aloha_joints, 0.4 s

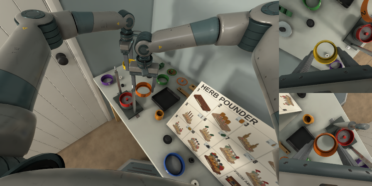R joints 101 9 -106 102 -83 75 -90, 531 46 143, 0 -1 -100, 0 100 -1, 88. L joints 96 25 -102 74 -82 82 -45, 723 163 152, 0 0 -100, -100 5 0, 89. Torso joints 705. Base. Head 8 52. Camera 132 12 623, 61 9 -79, 14 -99 0
[1.674, 0.434, -1.782, 1.297, -1.436, 1.433, -0.777, 0.69, 1.761, 0.162, -1.849, 1.780, -1.443, 1.302, -1.566, 0.69, 0.705, 0.000, 0.000, 0.000, 0.141, 0.908]

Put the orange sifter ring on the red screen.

[1.675, 0.434, -1.782, 1.298, -1.436, 1.433, -0.777, 0.65, 1.715, -0.037, -1.825, 1.648, -1.453, 1.311, -1.604, 0.65, 0.705, 0.000, 0.000, 0.000, 0.141, 0.907]
